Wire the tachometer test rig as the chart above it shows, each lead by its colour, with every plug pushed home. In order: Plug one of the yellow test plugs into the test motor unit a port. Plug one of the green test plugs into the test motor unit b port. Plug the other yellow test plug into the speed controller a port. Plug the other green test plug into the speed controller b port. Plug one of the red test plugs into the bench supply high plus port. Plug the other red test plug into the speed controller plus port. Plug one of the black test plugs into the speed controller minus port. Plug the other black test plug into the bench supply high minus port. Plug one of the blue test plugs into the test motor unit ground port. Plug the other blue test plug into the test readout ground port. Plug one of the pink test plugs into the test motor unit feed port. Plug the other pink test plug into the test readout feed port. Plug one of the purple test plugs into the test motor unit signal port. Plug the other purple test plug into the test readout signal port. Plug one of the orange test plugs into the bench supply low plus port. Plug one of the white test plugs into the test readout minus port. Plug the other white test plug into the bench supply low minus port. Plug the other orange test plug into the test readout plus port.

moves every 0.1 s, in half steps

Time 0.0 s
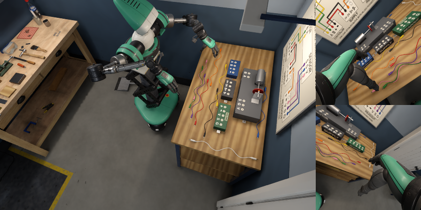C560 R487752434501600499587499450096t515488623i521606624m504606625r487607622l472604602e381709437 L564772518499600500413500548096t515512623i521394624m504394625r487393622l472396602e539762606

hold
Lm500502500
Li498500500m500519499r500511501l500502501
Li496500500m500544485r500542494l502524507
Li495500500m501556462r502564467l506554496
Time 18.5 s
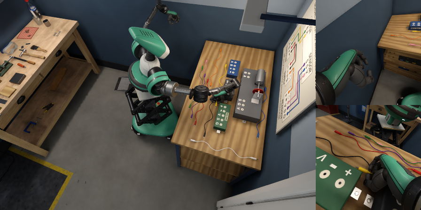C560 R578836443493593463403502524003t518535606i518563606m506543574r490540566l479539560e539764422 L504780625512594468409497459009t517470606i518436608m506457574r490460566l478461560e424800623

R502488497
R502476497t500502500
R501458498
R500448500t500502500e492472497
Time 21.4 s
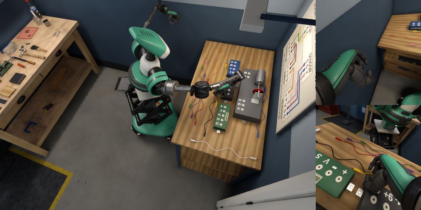C560 R583821449494593463403503523009t518530606i518564608m506543574r490540566l478539560e540760427 L505780625512594468409497459009t517470606i518436608m506457574r490460566l478461560e424800622

R507500510
R502500504500500500500
hold
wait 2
R493508492503502500500
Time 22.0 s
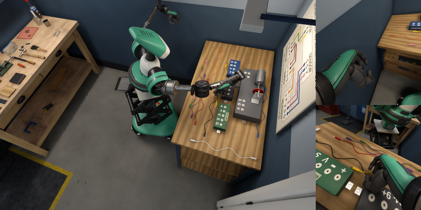C560 R584821450494593463403502523009t518530606i518564608m506543574r490540566l478539560e541760429 L505780625512594468409497459009t517470606i518436608m506457574r490460566l478461560e424800622

R486518485507506498500
R478530476512508497500
R473536473515508496500e477504444
R476538475512508497500e480506453
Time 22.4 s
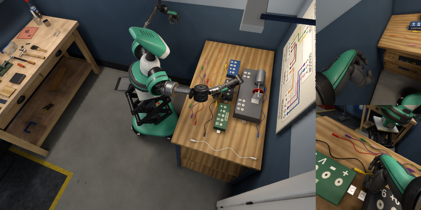C560 R580827446494595470404502527009t518530606i518564608m506543574r490540566l478539560e538761420 L505780625512594468409497459009t517470606i518436608m506457574r490460566l478461560e424800622

R483536483510508497500e485508467
R490532490
R495528496
R498522499
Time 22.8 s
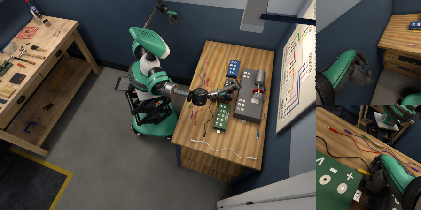C560 R577835443494597474405502531009t518530606i518564608m506543574r490540566l478539560e536763416 L505780625512594468409497459009t517470606i518436608m506457574r490460566l478461560e424800623

R500516500
hold
R501508498
Rt500505500i500497501
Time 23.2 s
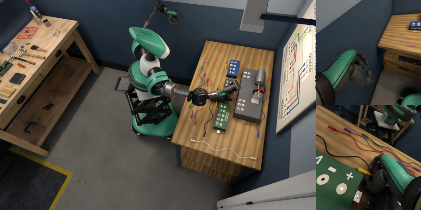C560 R577836444494597475405502531009t518530606i518563606m506543574r490540566l478539560e536764416 L504780625512594468409497459009t517470606i518436608m506457574r490460566l478461560e424800623

hold
Ri499502501
hold
Rt499502500i499502502
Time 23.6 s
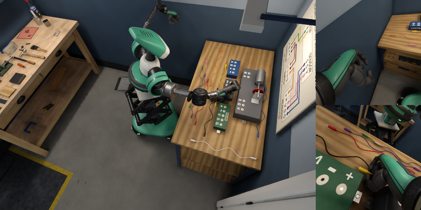C560 R577836444494597475405502531004t518534606i518563606m506543574r490540566l478539560e536764416 L504780625512594468409497459009t517470606i518436608m506457574r490460566l478461560e424800623

Ri499502502
Rt500502500i499502502
Rt500502500
hold
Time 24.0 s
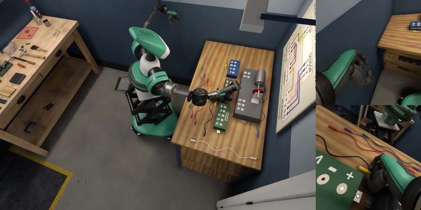C560 R577836443494597475405502531002t517536606i518564606m506543574r490540566l478539560e536764416 L504780625512594468409497459009t517470606i518436608m506457574r490460566l478461560e424800623

hold
hold
Rt500501500
hold
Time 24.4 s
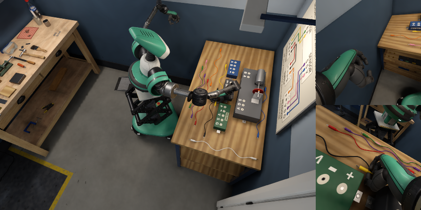C560 R577836443494597475405502531001t517537606i518564606m506543574r490540566l478539560e536764416 L504780625512594468409497459009t517470606i518436608m506457574r490460566l478461560e424800623

Rt501498499i500500501m500500499
Rt500501498i500498501m500500497r500500498l501500498
Rt501504497i501495500r500500497l501500497
Ri500495499m500500497r500500497
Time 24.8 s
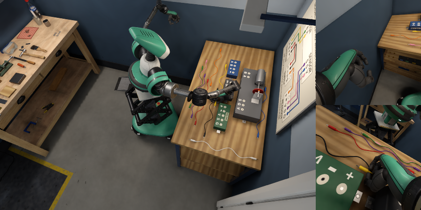C560 R577836444494597475405502530000t518538605i518563605m506543572r490540565l479539558e536764416 L504780625512594468409497459009t517470606i518436608m506457574r490460566l478461560e424800623

Rt500500502i499503503m500500502r500500502l500500501
Ri499505503
hold
Rt499500501l500500501
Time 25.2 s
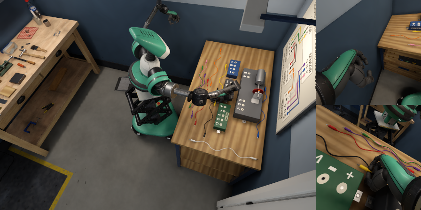C560 R577836444494597475405502531000t518539606i518562605m506543574r490540566l479539559e536764416 L504780625512594468409497459009t517470606i518436608m506457574r490460566l478461560e424800623

Rt500503500
hold
Rt500503500
Rt500502500
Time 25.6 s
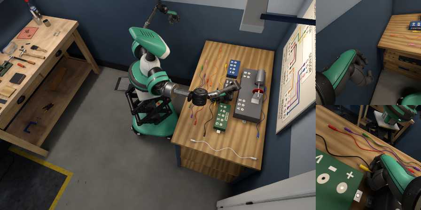C560 R577836444494597475405502531000t518542606i518562605m506543574r490540566l479539560e536764416 L504780625512594468409497459009t517470606i518436608m506457574r490460566l478461560e424800623

Rt500502500
Rt500503500
Rt500500499i499500502r500500499
Rt500503497i500497500m500500498r500500497l500501498
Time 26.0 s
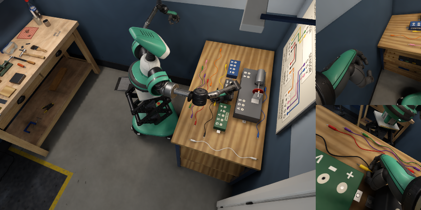C560 R577836444494597475405502531000t518543606i518562605m506543574r490540566l479539559e536764416 L504780625512594468409497459009t517470606i518436608m506457574r490460566l478461560e424800623

Rt501506495i501494499m500500497l501500497
Rt501506496m500500497r500500497l501501497
Rm500500497r500500497l501501498
Ri500496500m500500497r500500497l501500498
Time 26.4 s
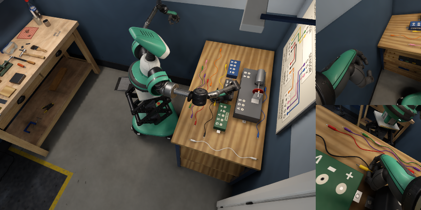C560 R577836444494597475405502531000t518544605i519561605m506543571r490540563l479540556e536764416 L504780625512594468409497459009t517470606i518436608m506457574r490460566l478461560e424800623

Rm500500497r500500497l500500498
Rm500500497r500500497l500500498
Rm500500497l500500498
Rm500500497r500501497l500501498
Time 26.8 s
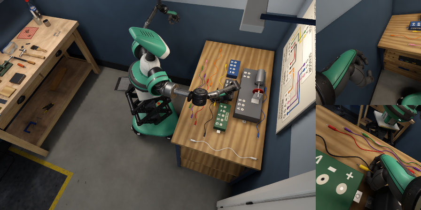C560 R577836444494597475405502531000t518544605i518561605m506543566r491540559l479540553e536764416 L504780625512594468409497459009t517470606i518436608m506457574r490460566l478461560e424800623

Rt500503498m500500499r500500499l500500499
Rt500496500i500499501m500500503r500500502l500500502
Rt500489503i500502503m500500506r500499504l500499506
Rt500487502i499503503m500499507
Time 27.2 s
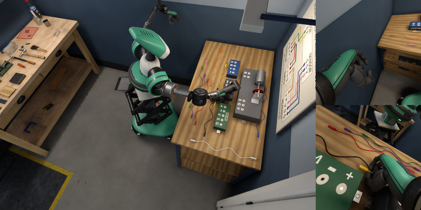C560 R577836444494597475405502531000t518538606i519561605m506543570r491540561l479540556e536764416 L504780625512594468409497459009t517470606i518436608m506457574r490460566l478461560e424800623

Rt500489502i499504503m500500506r500500502
Rt500492500i499504503r500500502l500500502
Ri499505504
Rt499497500r500500502
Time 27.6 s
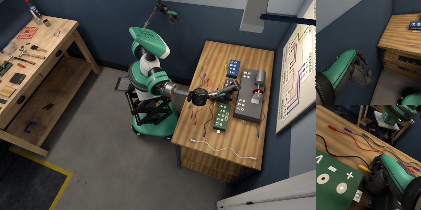C560 R577836444494597475405502531009t518528606i518562606m506543574r491540563l478539559e536764416 L504780625512594468409497459009t517470606i518436608m506457574r490460566l478461560e424800623

R501504498t499500500i498505504r500500502
R500500497t500502500i498506504
R498498499i498506504
Rr499501501
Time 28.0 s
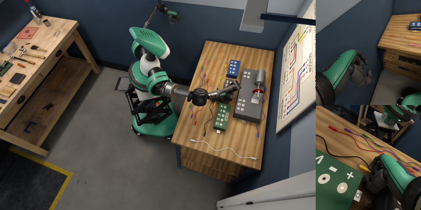C560 R577835443494597475405502531009t518530607i518563608m506543574r491540565l478539559e536764416 L505780625512594468409497459009t517470606i518436608m506457574r490460566l478461560e424800623

Ri498506503
Rt500503500i500500502
Rt500505500i501495500
hold
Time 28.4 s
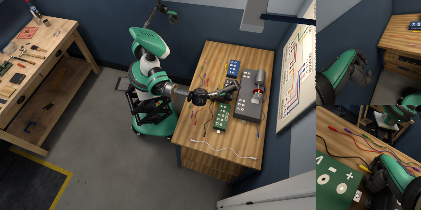C560 R577835444494597475405502531004t518533607i518562608m506543574r490540566l478540559e536764416 L504780625512594468409497459009t517470606i518436608m506457574r490460566l478461560e424800623

Ri501494500
Ri501495500
Rt500501500i500495500
Rt500502500i500495500
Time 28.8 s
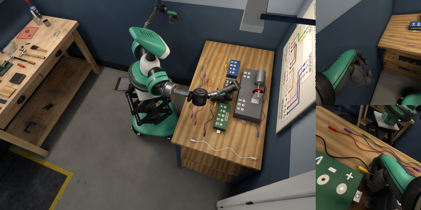C560 R577835444494597475405502531000t518535607i519556608m506543574r490540566l478540559e536764416 L504780625512594468409497459009t517470606i518436608m506457574r490460566l478461560e424800623

Rt500503500i500495500
Rt500503500i501495500
Rt500501499i500498499
Rt500505497i501495497m500500498r500500498l501500498
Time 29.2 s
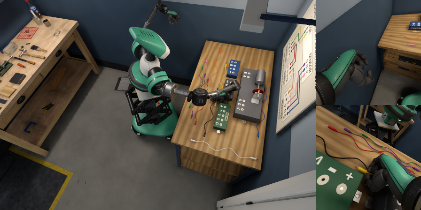C560 R577835444494597475405502531000t518536607i519554608m506543574r490540566l478540559e536764416 L504780625512594468409497459009t517470606i518436608m506457574r490460566l478461560e424800623

Rt501508495i502492495m500500497r500500497
Rm500500497l501500497
Rt501508496i501492496m500500497r500500497
Rm500500497r500500497l501500498
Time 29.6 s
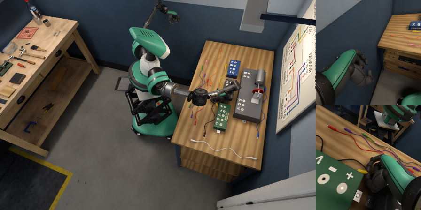C560 R577836443494597474405502531000t517537606i522552607m506543570r490540562l479540556e536764416 L505780625512594468409497459009t517470606i518436608m506457574r490460566l478461560e424800623

Rt501507497i498494497m500500497l500500498
Rt501504498i498496498m500500497r500500497l500500498
Ri498497498m500500497l500500498
Rm500500497r500501498l500501498
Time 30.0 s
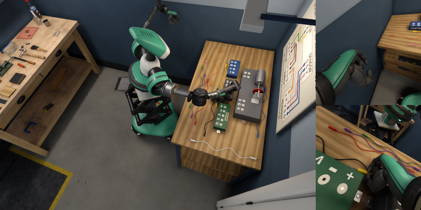C560 R577835443494597474405502531000t517537606i519552607m507543566r490540559l479540554e536764416 L505780625512594468409497459009t517470606i518436608m506457574r490460566l478461560e424800623

Rt501505498i500496498m500501498r500501498
Rm500501498l500501498
Rt501506497i501495498m500501498r500501498
R500494500t501507497i501494497m500501498l500501498
R500488500t501508496r500501499
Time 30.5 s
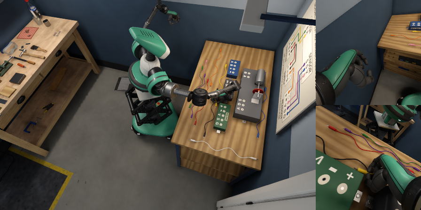C560 R577835443494597475405502531000t517537607i519552608m507545563r490541557l478541552e536764416 L505780625512594468409497459009t517470606i518436608m506457574r490460566l478461560e424800623

R500480500t502508496i502493496r500501499
R500474500r500502499
R500476500t502508496i501493496
R500482500
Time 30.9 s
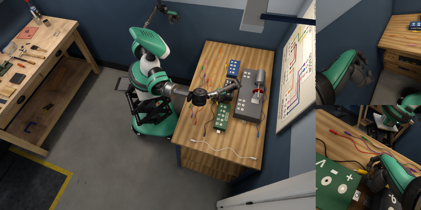C560 R577831443494597475405502531000t517537607i522552608m507545563r490543556l478542551e535762415 L505780625512594468409497459009t517470606i518436608m506457574r490460566l478461560e424800623

R500490500
Rt501506497i499495497
Rt501504498i500496498
Rm500500501r499499501l501500501
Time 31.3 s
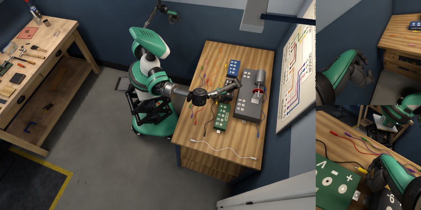C560 R577829443494597475405502531000t517537607i519552608m507545563r490543556l478542551e535762415 L505780625512594468409497459009t517470606i518436608m506457574r490460566l478461560e424800623

Ri501496498
Rm500499502r500499502l501499502
hold
hold
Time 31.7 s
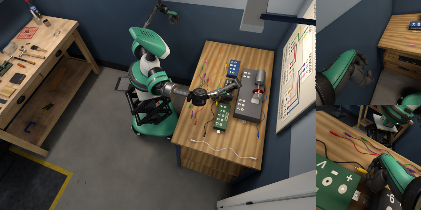C560 R577829443494597474405502531000t517537607i519552608m507544565r490542558l479541553e535762415 L505780625512594468409497459009t517470606i518436608m506457574r490460566l478461560e424800623

R500484500t501506497
R500466500i500495497m500501499r500501499l500501499e492482497
R502448501503502500500i501495497r500501498e492476497
R502440504504504498500m500501498
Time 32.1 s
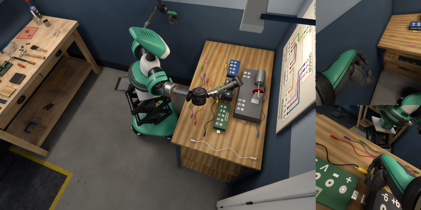C560 R577823444494597475405502531000t517537607i519552608m507545564r490543557l478541552e534759415 L505780625512594468409497459009t517470606i518436608m506457574r490460566l478461560e424800623

R506434512508510496500l500500499
R509432521514518495500
R513430527518526493500
R513432529520528493500e490484490
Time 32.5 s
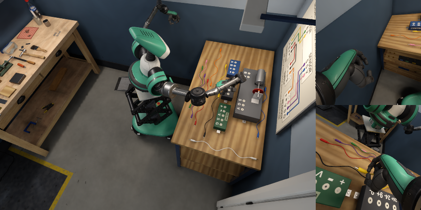C560 R580808449496599486411503545000t517537607i520552608m507545563r490543556l478541551e532756412 L505780625512594468409497459009t517470606i518436608m506457574r490460566l478461560e424800623

R514432532520530490500t501507497i500494497e487482488
R515432533521530488500t502508496i501493496e485482487
R514432532519530487500t502509495i501492495
R515432533518530486500t502510495i502491494
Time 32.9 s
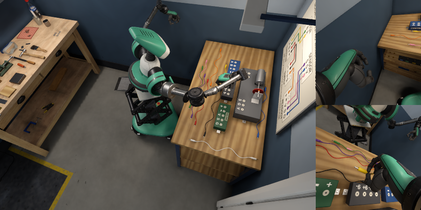C560 R583793456504600501423502564000t517537607i520552608m507545563r490543556l478541551e529753410 L505780625512594468409497459009t517470606i518436608m506457574r490460566l478461560e424800622

R514432535518530486500t501509495i500492495
R514434532516530485500t501506497i501495497
R514432532516530482500e479486482
R512432534516530482500e480488483
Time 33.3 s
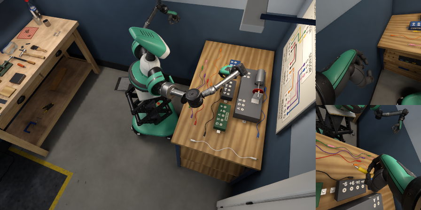C560 R587779464517598510439502579000t517537607i519552608m507545563r490543556l478541551e525750406 L505780625512594468409497459009t517470606i518436608m506457574r490460566l478461560e424800622

R512434534514530481500e483498483
R514434535514532481500e486498485
R515434533513532479500e484490488
R514432532511530478500t501507497
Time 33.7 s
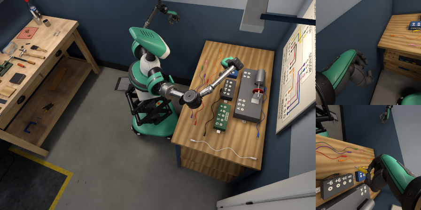C560 R590765471534593514459501591000t517537607i519552608m507545563r490543556l478541551e522749404 L505780625512594468409497459009t517470606i518436608m506457574r490460566l478461560e424800623

R512434534508530479500t501508496i501493496
R514434535508530479500t501507497i501494497
R514434535507530478500t501506497
R512432534505530476500t501507496i501493496
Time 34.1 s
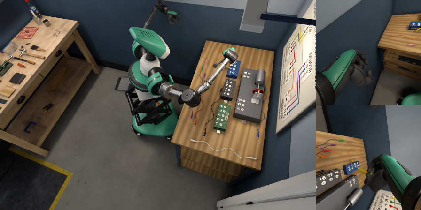C560 R594753478548587510477501597000t517537607i520552609m507545563r490543556l478541551e520745404 L505780625512594468409497459009t517470606i518436608m506457574r490460566l478461560e424800623

R512434534503530475500e497480510
R514434535503530475500t501506497i500494496e504484515
R514436535502530477500t501507497i501493496e506480522
R514438532501528478500t502508496i502492495e508478526
